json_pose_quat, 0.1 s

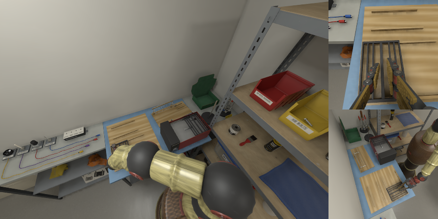R 504 396 92, 57 6 -82, 13 -99 2, 19. Base. Camera 51 177 1050, 62 -19 -76, -29 -96 1
{"arm": {"position": [0.504, 0.396, 0.092], "rotation": [0.010, -0.952, -0.065, -0.299], "gripper": 0.019}, "base": [0.000, 0.000, 0.000]}

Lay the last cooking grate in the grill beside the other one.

{"arm": {"position": [0.504, 0.401, 0.087], "rotation": [0.014, -0.952, -0.066, -0.300]}}
